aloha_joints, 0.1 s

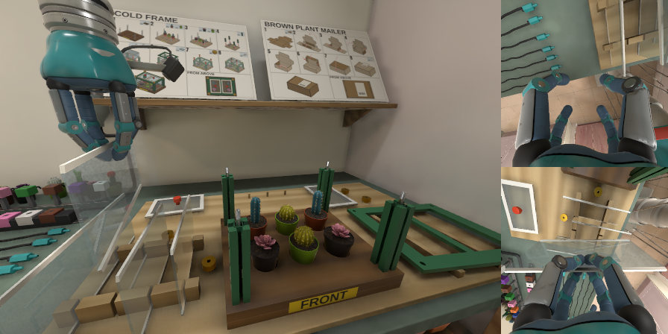R joints 113 8 -86 62 -66 83 109, 426 109 1064, 0 1 -100, -82 57 0, 2, tips 0 -8 123, 7 0 123, 0 8 123, -8 0 123. L joints 95 77 -83 132 -76 80 12, 338 250 1041, 0 0 -100, 48 -88 0, 61, tips 0 38 123, 37 0 123, 0 -37 123, -37 0 123. Torso joints 470. Base. Camera 167 -21 1109, 93 -22 -29, -23 -97 0
[1.657, 1.345, -1.449, 2.304, -1.333, 1.394, 0.201, 0.49, 0.000, 0.038, 0.123, 0.037, 0.000, 0.123, 0.000, -0.037, 0.123, -0.037, 0.000, 0.123, 1.974, 0.135, -1.509, 1.088, -1.151, 1.443, 1.909, 0.02, 0.000, -0.008, 0.123, 0.007, 0.000, 0.123, 0.000, 0.008, 0.123, -0.008, 0.000, 0.123, 0.470, 0.000, 0.000, 0.000]

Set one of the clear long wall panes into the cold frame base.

[1.658, 1.343, -1.449, 2.303, -1.333, 1.395, 0.202, 0.49, 0.000, 0.038, 0.123, 0.038, 0.000, 0.123, 0.000, -0.038, 0.123, -0.038, 0.000, 0.123, 2.016, 0.195, -1.443, 1.042, -1.132, 1.554, 1.610, 0.00, 0.000, 0.002, 0.117, -0.010, 0.000, 0.113, 0.000, -0.008, 0.113, 0.007, 0.000, 0.114, 0.470, 0.000, 0.000, 0.000]
